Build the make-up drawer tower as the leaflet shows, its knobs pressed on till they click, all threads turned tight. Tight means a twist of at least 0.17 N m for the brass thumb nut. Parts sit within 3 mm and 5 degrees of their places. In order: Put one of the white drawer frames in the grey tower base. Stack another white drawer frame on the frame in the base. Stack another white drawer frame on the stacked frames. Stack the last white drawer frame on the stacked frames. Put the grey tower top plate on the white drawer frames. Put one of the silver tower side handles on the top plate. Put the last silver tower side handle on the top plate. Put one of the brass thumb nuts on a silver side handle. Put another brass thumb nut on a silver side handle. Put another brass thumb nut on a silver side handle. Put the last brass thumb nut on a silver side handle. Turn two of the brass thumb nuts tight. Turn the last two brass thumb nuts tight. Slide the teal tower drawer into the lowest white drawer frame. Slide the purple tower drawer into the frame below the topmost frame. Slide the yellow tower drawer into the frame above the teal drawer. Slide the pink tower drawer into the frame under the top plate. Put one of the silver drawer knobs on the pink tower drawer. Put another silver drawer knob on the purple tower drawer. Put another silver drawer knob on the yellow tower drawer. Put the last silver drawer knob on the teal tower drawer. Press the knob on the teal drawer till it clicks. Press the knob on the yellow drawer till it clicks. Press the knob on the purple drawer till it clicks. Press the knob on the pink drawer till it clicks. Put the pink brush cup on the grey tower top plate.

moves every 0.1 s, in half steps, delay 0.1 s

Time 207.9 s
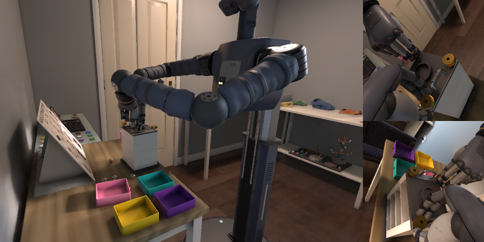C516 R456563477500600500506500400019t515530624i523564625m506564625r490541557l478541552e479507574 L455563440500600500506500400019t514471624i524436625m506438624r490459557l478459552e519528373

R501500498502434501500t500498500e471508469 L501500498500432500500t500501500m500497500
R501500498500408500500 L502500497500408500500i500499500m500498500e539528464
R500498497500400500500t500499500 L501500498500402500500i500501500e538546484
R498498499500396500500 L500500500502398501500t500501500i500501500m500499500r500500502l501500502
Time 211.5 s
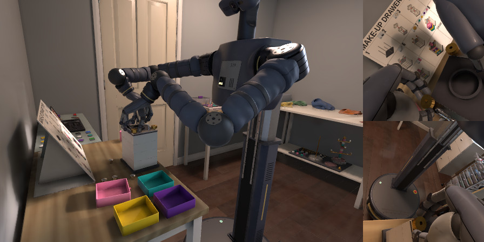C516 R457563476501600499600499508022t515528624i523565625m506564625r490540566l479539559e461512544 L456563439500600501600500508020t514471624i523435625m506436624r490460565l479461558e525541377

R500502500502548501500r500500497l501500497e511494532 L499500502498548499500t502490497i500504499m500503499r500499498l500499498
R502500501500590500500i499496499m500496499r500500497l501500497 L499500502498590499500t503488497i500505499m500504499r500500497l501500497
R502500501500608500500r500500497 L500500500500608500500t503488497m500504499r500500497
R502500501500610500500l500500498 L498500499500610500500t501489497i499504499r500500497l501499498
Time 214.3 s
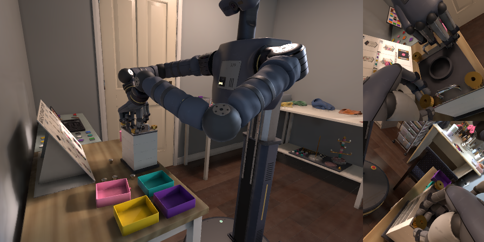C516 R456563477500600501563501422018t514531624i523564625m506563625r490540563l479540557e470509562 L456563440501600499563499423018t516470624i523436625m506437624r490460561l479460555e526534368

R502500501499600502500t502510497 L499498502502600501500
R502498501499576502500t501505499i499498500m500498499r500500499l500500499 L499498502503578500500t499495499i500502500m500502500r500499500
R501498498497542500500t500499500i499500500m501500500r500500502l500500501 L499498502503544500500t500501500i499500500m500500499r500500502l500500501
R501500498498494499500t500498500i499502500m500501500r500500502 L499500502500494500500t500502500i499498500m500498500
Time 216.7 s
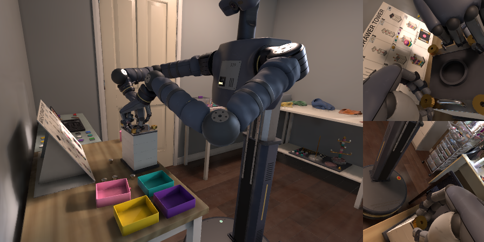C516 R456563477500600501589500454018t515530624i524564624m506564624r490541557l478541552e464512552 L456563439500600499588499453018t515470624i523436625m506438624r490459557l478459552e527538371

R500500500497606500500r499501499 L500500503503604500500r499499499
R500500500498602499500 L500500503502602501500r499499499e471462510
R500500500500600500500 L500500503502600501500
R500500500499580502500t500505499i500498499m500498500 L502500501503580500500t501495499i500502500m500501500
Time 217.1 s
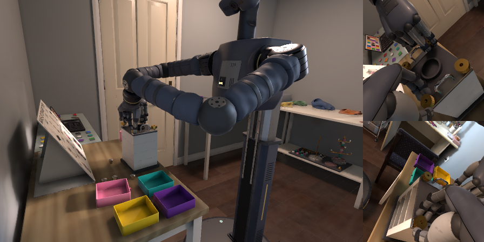C516 R456563477500600501533501405018t516531624i524564625m506564624r490542556l478542551e475508569 L455563440500600499533499406018t514470624i524436625m506438624r490458556l478458551e523530369

R500498500497546500500t500499500i500499500m500499500r501500500 L502500501501546498500t501500500i499500500m500501500r501500500
R500500497498498499500t500498500i500501500m500501500 L502500501500498500500t500502500i500498500m500498500
R498500499500448500500t500498500i500502500m500502500 L503500500500450500500t500502500i500497500m500497500
R498500499502416501500i500502500 L501502498500416500500
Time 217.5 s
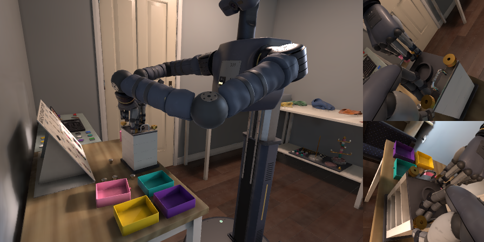C516 R456563477500600500514500401021t516529624i524565625m506565624r491542556l478542551e479506574 L455563440500600500514500401021t514473624i524435625m506437624r491458556l478458551e519528373

R501500498500402500500m500501500 L501500498500404500500i500499500e539542477
R501500498500398500500t500499500r500500501l500499501e448514428 L503500500500398500500t501501500m500499500r499501502l500501501e531550497
R501500498500394500500t500499500 L500500500500394500500m500498501r499502506l500500503
R501498498500392500500t499501500i500499500m501499501r499498508l501497507 L500498500499392502500t501498500i500502500m500500501r500502510l501503508
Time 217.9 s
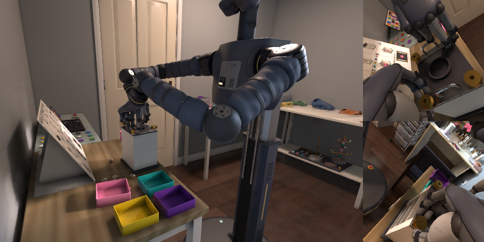C516 R456563477500600500575500434023t516528624i524566625m506566624r491542557l478541551e470510563 L456564440501600500575500434024t514473624i524433625m506435624r490459557l478459552e526535368

R503500500501390498500i499500500m500501501r499498509l501498508e456506411 L500500500500390500500i499500500m500499501r500501508l501502507
R500500500502392501500t500506499i499498500m500499500r500499506l501499505 L500498500500390500500t501493499i500502500m500502500r500500503l501501504
R500500500502424501500t501511497i499496499m500497498r500501498l500501499 L502498501499424502500t501489497i499504499m500504498r500500497l500499498
Rm500496498r500500497l501500497 Lt501489497r500500497l501500497
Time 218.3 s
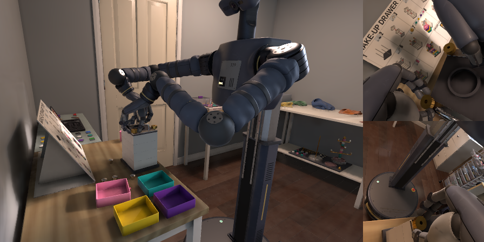C516 R456563476500600499600500505022t515529624i523565625m506566625r490540565l479539558e461511545 L456563440500600501600500505022t514471624i523435625m506435625r490460565l479461559e525540376

R502500501502530501500t500510498i500496499m500496499r500500497l501500497 L500500500498530499500t502489497i500504499m500504499r500500497l501500497
R502500501502580501500i500496499m500498500r500500497l501501498e522496559 L499500502497580498500m500502500r500500497l501499498
R502500501500606500500l500501498 L500500500498606499500l500500498
R502500501500612500500t502510497m500498499r500500497l500500498 L499500502500610500500r500500497l500500498
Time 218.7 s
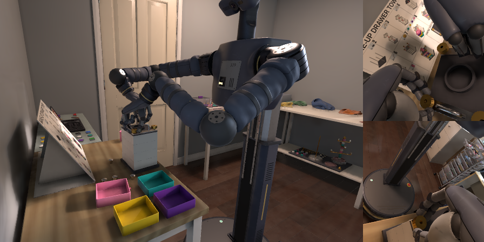C516 R456563476500600500597500475019t514530624i524564625m506564624r490540560l479540555e462511548 L456563440500600499597500474018t515470624i524436625m506437624r490460561l479460555e526539374

R502500501500610500500t503511497i499495499m500497499r500501497l500500498e550486588 L499498502501608498500r500499497l500500498
R502500501500608500500l500501498 L499498502501606498500l500499498e482460491
R502500501498604499500 L497498500503604500500t500490498r500499498l500499498
R502500501498602499500r499501499l500501499 L499498502503600500500r500499498e462468528
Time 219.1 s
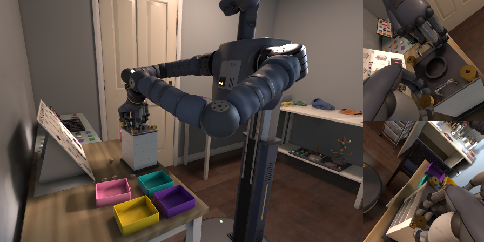C516 R456563477500600501551501414018t514530624i524564625m506563624r490541557l479541552e472509565 L455563440500600499551499414018t515469624i524436625m506437624r490459558l479459552e525532368

R502500501497584500500t502506499i500497500m500498500r500501499 L499498502503582500500t500495499i499502500r500500499
R503498500497550500500t500501500i500499500m500499500r500500501l500499500 L500498503502550501500t500500499i500501500m500501500r500500501l500500501
R501500498498504499500t500498500i500501500m500501500r500499501l500499501 L500500503500504500500t500502500i500499500m500499500
R500502500500454500500t500498500i500503500m500502500 L500500500498452499500t499502500i500498500m500497500
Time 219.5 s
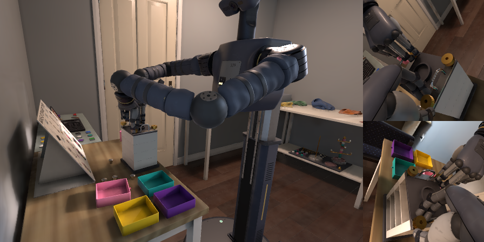C516 R456563477500600500506500400020t514529624i524564625m506564625r490542557l478541552e479506574 L455563440499600500505500400020t516471624i524436625m506437624r491459558l478459552e519527373

R500500500502420501500 L501502498498418499500
R501500498500404500500e454514443 L504500498500404500500i500499500e542542477
R501498498500398500500 L503500500502400501500e535552495
R501500498500394500500t501499500m500501500r500500502l501500502 L500500500500394500500i500499500m500499501r500500502l500500501
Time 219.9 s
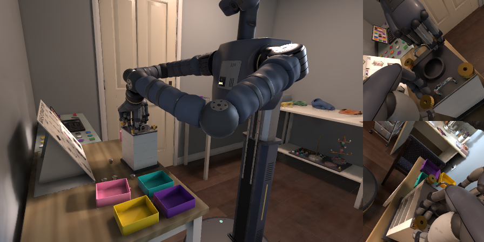C516 R456563477500600500559500420024t514528624i524567625m506566625r490541558l478540552e473508567 L456563440500600500560500420023t515473624i524434625m506434624r490459558l478459553e524532368

R501500498500392500500t501502500i500498500m500500501r500499507l501499506 L500500500500392500500t500498500i500501500r500501508l501502507
R500500500500390500500t501503500r500499508l501499507e456504414 L500500500500390500500i500500501
R500500500500390500500t501508498i499496499m500497499r500500504l500499504 L500500500500390500500t500494499i500502500m500502500r499500504l500501504
R501498498502420501500t501511497i499495498m500496498r500501498l500501498 L502498501499418502500t501490498i499504499m500504499r500499498l500499498
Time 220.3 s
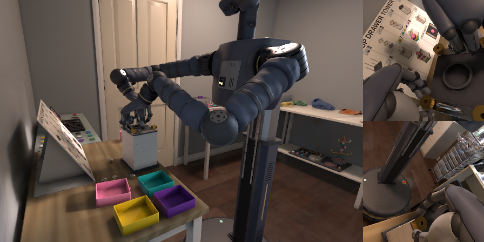C516 R456563477500600499599499486023t515528624i524565625m506566626r490540565l479539559e463511550 L455563440500600501599500485023t514472624i524434626m506433625r491460565l479461559e526539372

R501500498t500511497m500496498r500500497l501500497 Lt502488497i499505498m500504498r500500497l501500497
R500500500502524501500t499511497m500497499r500500497l501501497 L500500500498524499500t502488497i499505499m500504499r500500497l501499497
R501500498502576501500r500500497l501501498e522496559 L500500500498578499500i500504499m500503499r500500497l501500498
R503500500502604501500l500500498 L498500499498604499500l500500498
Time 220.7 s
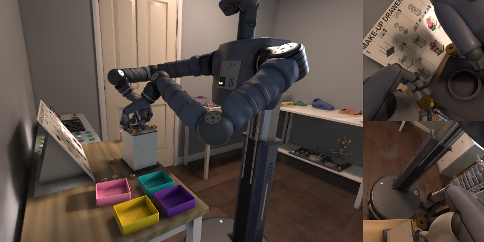C516 R456563477500600500600500496018t516530624i523563624m506563624r490540562l479540556e460511543 L456563440500600500600500496018t514470624i523437625m506437624r490460562l479460556e524541377

R502500501499610502500t501510498r500500497l500500498 L498500499498610499500r500500497l500500498
R500498500497610500500r500501497l500500498 L500500500501610498500l500500498
R500498500500608500500l500501498e550480581 L500500500501608498500r500499497l500499498e485462490
R500500500500604500500t502506498i500499500m500499499r500501498l500501498 L500500500503604500500e471460508
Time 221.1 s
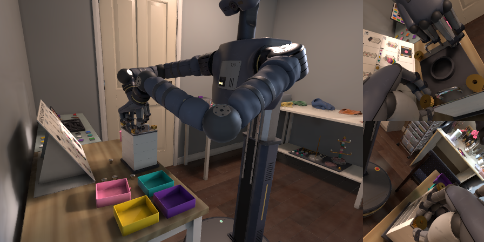C516 R456563477500600500567500426018t515530624i524563624m506564624r490541558l479540553e469510561 L456563440500600499567499426018t515470624i524437625m506437624r490460559l479460553e526535368

R500500500499600502500r499501499 L499500502503600500500
R500498500497584500500t501504499m500499500r500501499 L499498502503584500500t500494499i500503500m500501500
R500498500497552500500t500501500i500499500m500499500r500500501l500500501 L499498502502552501500t500499500i500501500r500500501
R501500498498508499500t499499500i500501499m500501500 L500500500500510500500t500501500i500499500m500499500
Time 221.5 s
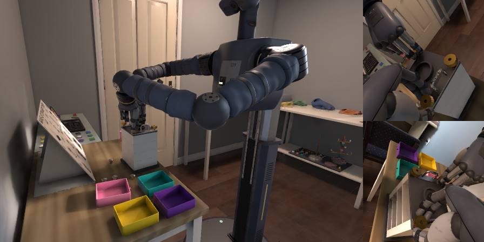C516 R456563477500600500508500400019t516530624i524564625m506564624r490542557l478541551e479506573 L455563440500600500509500400019t515471624i524437625m506437624r491459557l479459552e520528372

R501500498500458500500t499498500i500502500m500502500 L501500498500458500500t500502500i500497500m500497500
R498500499502420501500t500498500 L501502498499422502500i500497500
R500500497500404500500 L501502498499404502500i500498500e540538473
R501500498500398500500e448514430 L501500498500398500500t500501500m500499500r500500502l500501502e533548493
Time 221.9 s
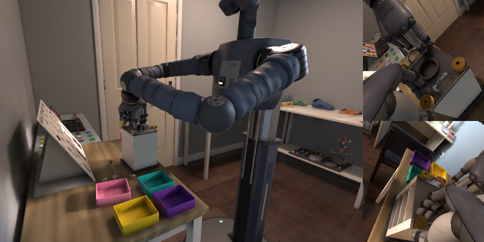C516 R456563477500600500542500409023t515528624i524566625m506566624r490541558l478541553e476507570 L455564440500600499542500409023t515473624i524434625m506435624r491459558l479459552e522529369

R500500500500396500500t500498500r500500502l500500502 L500498500500396500500i500499500m500498501r499500504l501502503
R500498500500394500500t500501500i500501501m500501501r500499504l501498504 L500498500500394500500t500499500i500500501m500499501r500502505l500501505
R501500498502390501500t500503500i500497501m500497501r500499508l501498507e455506413 L502500501500390500500t500497499i499500500r500500506l500501506
R501500498502388501500t500501500i500499500m500499500 L500500500500388500500t501493498i499503499m500502499r500500503l500500503
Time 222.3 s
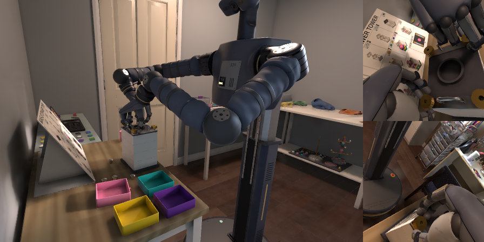C516 R456563477500600499593500464025t515527624i524567625m506567625r490541561l478540555e466511555 L456564440501600500593500464025t515473624i524433626m506433625r490460563l479461556e527537370

R500500500503416500500t500504499i499499499r500500503l500500502 L500498500499414502500t500497500i500504500m500504500r500499502l500500502
R500500500503460500500t500508498i499498499m500498499r500501498l500500498 L502498501499458502500t501497500i500502500m500501500
Rt500511497i499497499m500497499r500500497 L500500503t502493498i500503499m500502499r500500498l500499499
R502500501r500500497l501500497 Lt502490498i499504499m500502499r500500497l501500497
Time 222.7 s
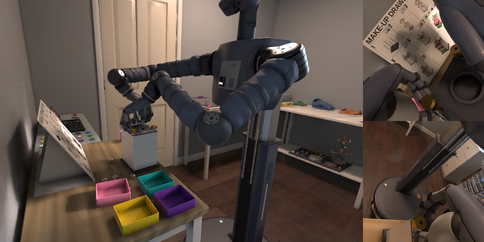C516 R456563476500600500599500512020t516529624i523564625m506564625r490541564l479539558e460511542 L456563440499600501599501512021t514472624i524436625m506436625r490460566l479461559e524541378

Rt501510498i500496499m500497499r500500497 Lt501495499i500502500m500501500
R503500500500500500500l501501498 Lt501494499i500502500r500500497l501500498
Rr500500497l500501498 Lt502492498i500503499m500501499r500500497l500500498
R502500501500528500500l500500498 L500500500498530499500t502491498l500500498
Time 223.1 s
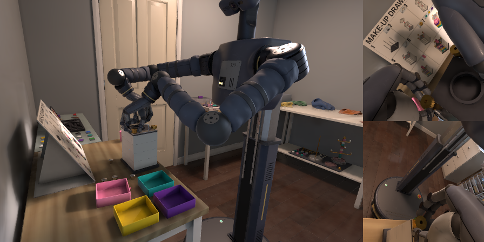C516 R456563476500600500599500512018t516530624i524563624m506563624r490541561l479540555e460511542 L456563440500600500599500512019t514471624i524436625m506437625r491460562l479461556e524541379

R502500501500574500500r499500497l500500498e522498559 L500500500498574499500t502490497i499504499m500502499r500500497l500500498
R502500501500604500500l500501498 L500500500501602498500l500499498
R502500501500610500500t501510497r500501498l500501498 L500500500501608498500t501489498i499505499m500503500r500499497l500499498
R502500501500608500500r500501498e548488587 L499500502502608501500l500499498
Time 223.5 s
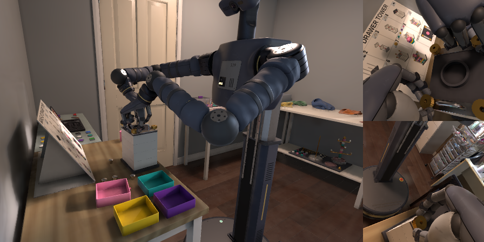C516 R456563476500600500591500459018t515530624i524563625m507563624r490541558l479541553e464511551 L456563440501600499591499459018t515470624i523436625m506437624r491460559l479460553e526538371

R502500501500606500500t502510497l500501499 L499500502502606501500m500503499r499499498e486460486
R502500501500606500500 L500500500503604500500t500490497m500502499r499499499l500499499
R500500500497602500500r500502499l500501499 L500500500501600498500t500492498i500503499m500501500l500499499e466468524
R500498500497590500500t502506499i499498500m500498500r500501500 L499500502502588501500t500495499i500502500m500501500
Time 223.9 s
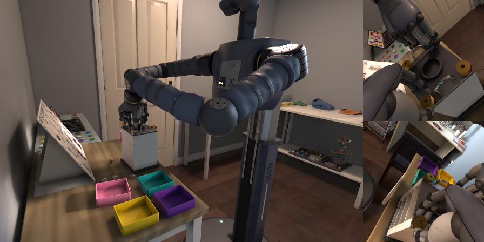C516 R456563477500600501538501407018t515531624i524563625m507563624r490541556l478542551e474508568 L455563440501600500538499407018t514470624i523437625m506437624r490459557l478459552e524531368

R500498500497556500500t500501500i500499500m500499500r500499500l500499500 L499500502502556501500t500499500i500501500m500501500l500501500
R501500498497514500500t500499500i500501500m500501500l500499501 L502500501502516501500t500501500i500499500m500499500r500501500
R500500500500462500500t500498500i500502500m500502500r500499500 L501502498500464500500t500502500i500498500m500497500
R500500500502424501500t500498500 L501502498498424499500t500503500i500496500m500496500
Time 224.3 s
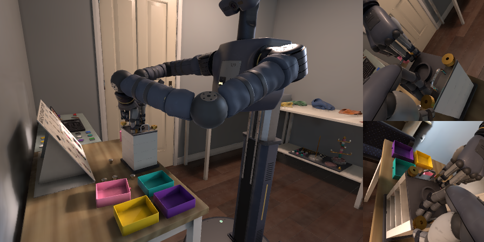C516 R456563477500600500510500401020t514529624i524564625m507564625r490541556l478541551e479506574 L455563440500600500510500400021t515472625i524436626m506437625r490459557l478460551e519528373

R501500498500404500500e453512444 L501500498500404500500e540536473
R501500498500400500500 L501498498502400501500r500500502l501500501e536548490
R501500498500396500500t500499500m500501500r500499502l501500501 L500500500500396500500r500500504l501500503
R501500498500394500500t500499500i500501500r500499505l501499504 L502500501500392500500m500499501r500501504l501501503
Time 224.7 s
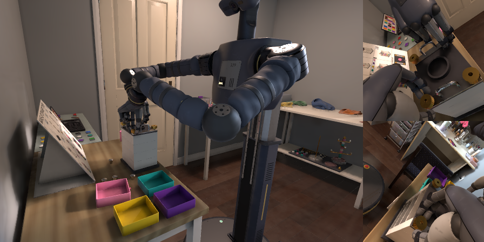C516 R456563477500600500571500430024t514527624i524566625m507566625r490541556l478541552e471509564 L455564439500600500571500429027t515475625i524432626m506433625r490459558l478460552e526534368

R498500499500390500500t501502500m499500500r500499509l501498508 L502500501500390500500t500496499i500502499r500500508l500501507
R500498500502388501500t501507499i500498500m500497500r500500506l501499506e459500411 L500500500499388502500t501492498i500504499m500501499r500500505l500501505
R500498500502412501500t501511498i499495499m500495499r500501501l500500501 L500498500499412502500t500495500i500504500m500503500r500500504l500500504
R500500500502456501500t501512497r500500497l501500497 L502498501499454502500t501498500i500501500m500502500r500500501
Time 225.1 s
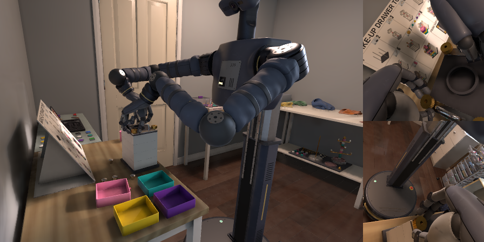C516 R456563477500600499600500501022t516528624i524566625m506565625r490540564l479539559e461511546 L455564440500600500600500500022t514471624i524435625m506433625r490460565l478461559e525540374

Rt500511497i499496499m500496498r500500497l501500497 Lt502493499i500501500m500503500r500500499l501500499
R503500500i500496499r500500497l501501498 Lt502489497i499503499m500504498r500500497l501500497
Rr500500497l500500498
Rm500497499l500500498 Lt502488497i499505499m500504499r500500497l501500497
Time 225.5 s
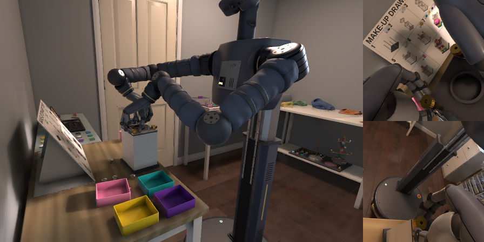C516 R456563476500600500599500512018t516530624i523564625m506563624r490540561l479540555e460511542 L456563439499600500599501512019t513470624i523436625m506437624r490460564l479461557e524541378

Rr500501497l500500498 Lr500500497
R502500501500524500500t499509498i500498500m500498500l500501498 L499500502500526497500t503490498m500502500l501499498
R502500501500568500500l500501498 L499500502500570497500t503491498i500504499r500500497l500500498
R502500501502602501500t499508498r499501499e533498577 L499500502500600500500i500503499m500501500l500500498
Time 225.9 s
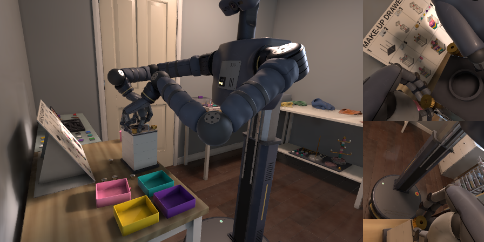C516 R456563476500600500600500499019t515530624i524564625m507564625r491541558l479540553e460511543 L456564440501600500600499499018t514470624i523436625m506438624r490460561l479460555e524541377

R502500501500610500500t501508498r499501499l500501499 L499500502502608501500t502492498r500499497l500500498
R500500500500608500500t501507498i499499499 L500500503503608500500l500499498
R500500500500606500500r500501499e549482580 L500500503501606498500
R500500500499604502500 L502500501500604500500t501493498m500500499r499499499l500499499e473458502
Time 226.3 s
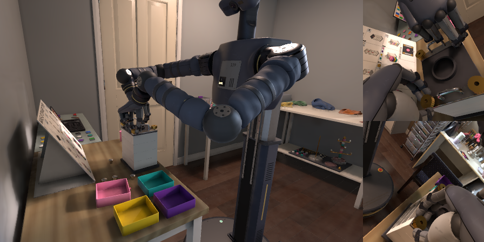C516 R456563477500600501570501429019t515530624i524564625m507564625r490542557l478541551e468510560 L455564439501600500570499429018t514470624i524436625m506438624r490459557l479460552e527535368

R502500501499600502500m500498499r500501500 L502500501502600501500r499498499l500499500
R500500500497590500500t501505499i500499500m500499499 L502500501503590500500t500495499i500502500m501500500r500499500
R500500500497560500500t500501500m500499500 L500498503503560500500t500499500i500501500m500501501r501500500
R500500500498520499500t500499500i500501500m500501500r500499500 L502498501500520500500t500501500i500499500m500500501l500501500
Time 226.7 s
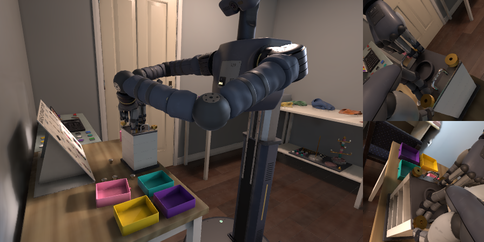C516 R456563477500600500510500401019t515530624i524564625m507564625r490543557l478542551e478506573 L455564440500600500511500401019t514470624i524436625m506437624r490458557l478459552e520528372

R500500500500468500500t500497500i500502500m500502500 L503500500499468502500t500502500i500498500m500498500r500501500
R498500499502426501500i500502500 L503502500500428500500t500503500i500496500m500496500
R500500497500406500500 L501502498500406500500i500498500e539534470
R502500497500400500500e448514433 L501500498500400500500r500500501l501500501e534546489
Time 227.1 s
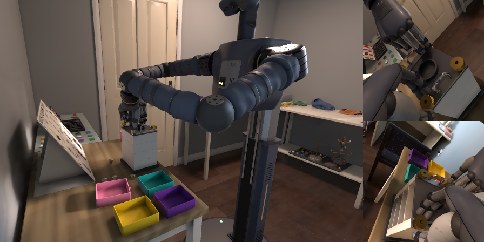C516 R456563477500600500539500408024t515527624i524566625m507566625r490542557l478542551e476507571 L455564440500600500539500408025t514474625i524433625m506435625r490459557l478460552e522529370

R501500498500396500500t500499500m500501500r500499504l500499501 L500498500500396500500m500498500r500501504l501501502
R500498500500392500500t500499500i500501500m500502500l500498505 L500498500500394500500l501501505
R500498500500390500500t500504500i500497500m500497500r500499509l501498508e453506411 L500498500500390500500t501498500m500499500r500500508l500501507
R501500498502388501500 L502500501500388500500t501493499i500502500m500502500r500500505l500500504
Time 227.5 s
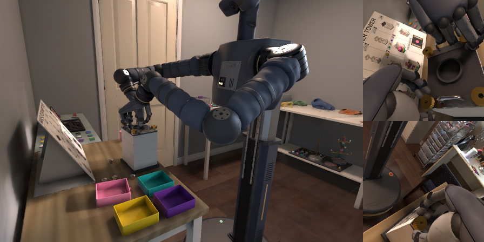C516 R457563477500600499592500461026t515527624i524567625m507567625r490541560l478540554e466510556 L455564440501600500592499460027t515475625i524433625m506433625r490460561l479461555e527537369

R500500500502408501500 L500500500499408502500t500497500m500502500r500500504l500500503
R500500500502452501500t500502499i500501500m500501500r500500501l500500501 L500500500499450502500t500498499i500501500m500501500
R500500500502506501500t500506498i499500499m499500499r500500498l500500498 L500500500498504499500t501494498i500502499m500501499r499499499l500500499
R502500501502562501500t500506498r500500497e516496544 L502502501497562498500t502492498m500501499r500500497l501500497
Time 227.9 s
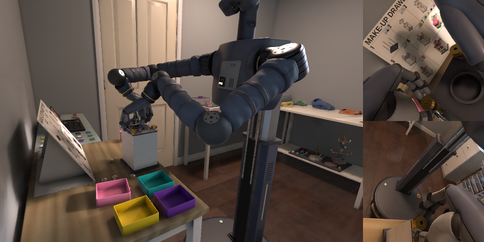C516 R456563476500600500599500510021t516529624i524565625m507565625r490540566l479539559e460511542 L455563440499600501599500510023t514472624i524434625m506434625r491460566l479461559e524541378

R502500501500598500500t500507499i500498500m500498500r500500497l501500497 L500500500498598499500i500502500m500502500r500500497
R502500501500610500500m500498500r500500497 L498498499500610500500m500501500r500500497l501499497
R502500501498610499500t502506499r500500497l501500498e548490590 L498500499502610501500t499494499r500500497
R502500501498608499500t503507499r500500497l500500498 L498500499503606500500i499502500m500501500r500500497l500500498
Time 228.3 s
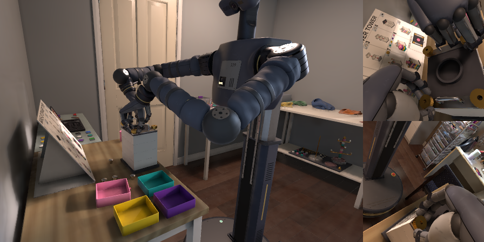C516 R456563476499600500584501446019t513530624i524564625m506563624r490540562l479539556e465511555 L456564440501600499584499445019t517470624i524436625m506435624r490460562l479460556e526536369

R500500503498606499500t504507499r500500497l500500498 L498498499503604500500t498494499i499502499m500502500r500500497l500500498e476462501
R502500501500602500500i499498500m500498500l500500498 L497498500503602500500
R502500501500594500500t503505499 L497498500502594501500t498496499m500501499
R501500498497564500500t501501500i500499500m500499500r500500501l500500501 L499498502502564501500t499499499i500501500m500500499r500500501
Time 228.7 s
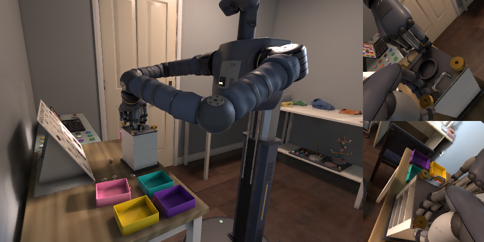C516 R456563477500600501525501403019t513531624i524564625m506564625r490540559l479539554e476507570 L456564440500600499525499403019t517469624i523436625m506436625r490460559l479460553e522529369

R501500498497524500500t500499500i500500499m500500499 Lt500501500i500499501m500499500l500500501
R500500500500472500500t500497500i500502500m500502500 L497500500501474498500t499502500i500498501m500497501
R500502500500430500500i500503500m500503500 L498500499501430498500i500497500
R501500498500408500500t500498500m500502500e457512448 L501500498500408500500m500499500e539530467
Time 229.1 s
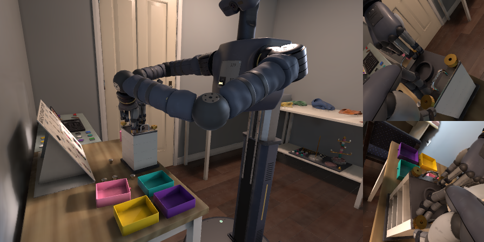C516 R456563477500600500521500402022t513528624i524566625m506565625r490540560l479539555e478506573 L455564440500600500521500402023t518472624i523434626m506434625r491460560l479460554e520528372

R501498498500400500500t500498500i500501500 L503500500500400500500e537544486
R500498497500396500500t501498500r500500502l500500502 L502500501500396500500t500501500m500499500r500500502l500500502
R500500500500394500500m500501500r500501504l501499502 L502500501500394500500t499501500m500499500
R500500500500392500500t502502500i500498500m500499500r500500505l500500504e453506414 L500500500500392500500t498500500i500502500m500501500r500500506l500501505
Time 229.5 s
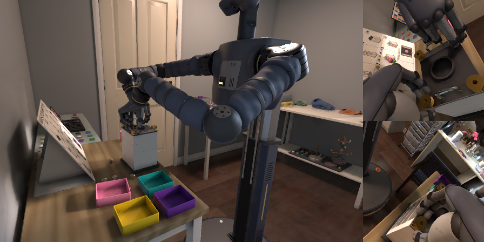C516 R457563477500600500581500442026t514526624i524567625m506567625r490540561l479539556e469509561 L456564440500600500581499441025t517472624i523432625m506433625r491460561l478460555e527535368

R500500500500390500500t502506499r500500503 L500500500500388500500t499496500r499500503l501501503
R498500499502404501500t501502500i500499500m500499500r500500502 L500498500499404502500t499499500i500501500m500501500r499500503l501500503
R500500500502446501500t500502500 L500498503499444502500t500499500
R501500498502500501500t499505499i500498500m500499500r499500499l500500499 L500500503498498499500t501495499i500502500m500502500r500499499l500500499
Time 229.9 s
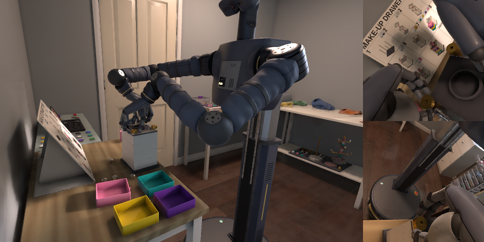C516 R456563476501600500600499509023t516528624i524566625m506566625r491540565l479539559e460511544 L455563440499600501600501508023t514472624i523434625m506434625r490460565l479461559e524540376

R500500500502558501500t500507498i499497499m500498499r500500497l501500497e516496544 L500502500497558498500t501493498i500503499m500502499r500500497l500500497
R500500500500596500500t500508498m500497499r500500497 L500502497498596499500t501492498i500504499m500503499
R502500501500608500500i500498499r500500497 L500500497500608500500r500500497l501499497
R502500501500608500500t502506499i500498500r500500497l500500498e547488589 L498500499502608501500r500500497
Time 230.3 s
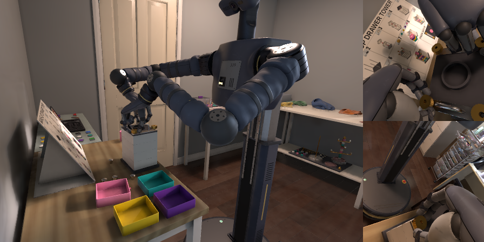C516 R456564476500600500594500465019t513530624i523564625m506564624r490540563l479539556e463510550 L456564440501600499594499465019t517470624i523436625m506436624r490460563l479461557e526538372

R500500503500608500500l500500498 L498498499503608500500l501499498
R500500503499606502500t505506499r500500497l500501498 L498498499501606498500t497494499r500500497l500500498e476460498
R502500501499602502500i499497499m500499500l500501498 L497498500500602500500t496495499l500500498
R500498500497596500500t503505499 L496498499502596501500t496496499
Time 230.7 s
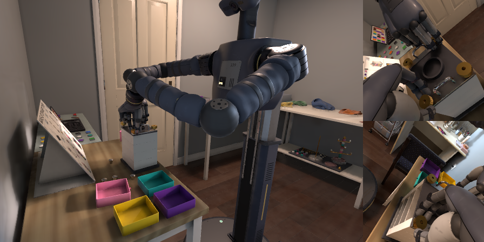C516 R456564477500600501543501410019t513530624i524564625m506564624r490540560l479540554e473508567 L456564440500600499543499410018t518469624i524436625m506436624r490460560l479460554e524531368

R501498498497568500500t501502500i500499500m500499500r500500501l500499500 L497498500503568500500t500498499i500501500m500501500r500500501l501500500
Rt499499500i500501500m500501500l500499501 L499498502503530500500t502500500i500499500m500499500l500500501
R500500500500478500500t499498500i500502500m500502500 L500498500501480498500t501501500i500498500m500497500
R500500500500436500500t500497500i500504500m500503500e471504469 L500500500500438500500t500502500i500497500m500496500l500500501e529506464
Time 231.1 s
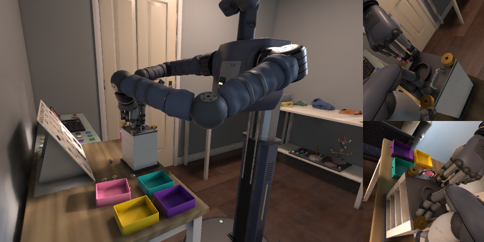C516 R456563477500600500507500400021t513529624i524565625m506565625r490540560l478539554e479506574 L455564440500600500508500400021t519471624i524435625m506436624r490460560l479460554e519528373

R500500497500412500500m500503500 L501500498500414500500m500498500e537516460
R500498497500404500500t501497500m500502500r500500501l500500501 L503500500500406500500m500499500
R501500498500402500500i500501500r500500502l500500503 L502500501500402500500t499501500i500499500m500499500r500500502l501500501
R500500500500400500500t502498500i500501500 L502500501502398501500t498502500i500499500m500499501r500500503l501501502
